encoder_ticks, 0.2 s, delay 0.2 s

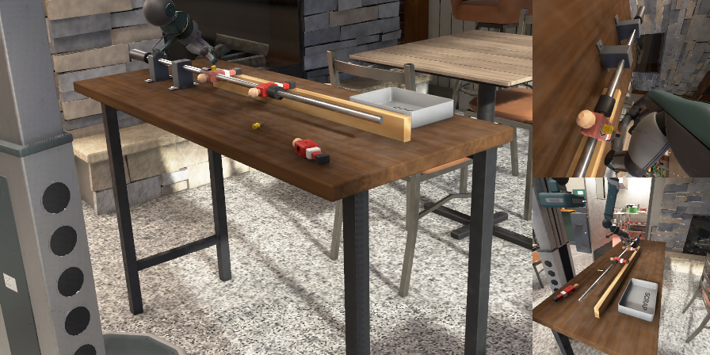R joints -6 73 120 -69 -59, 528 27 95, 54 -46 -71, 66 76 0, 12, tips 18 28 106, 18 67 108, 7 43 74. Torso joints 900. Base. Camera -785 -1286 442, 70 62 -34, 65 -76 -6
1981,2879,3413,1265,1377,12,18,28,106,18,67,108,7,43,74,900,0,0,2048

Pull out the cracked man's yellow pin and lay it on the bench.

1981,2922,3377,1259,1378,7,18,33,105,18,61,106,7,43,73,900,0,0,2048
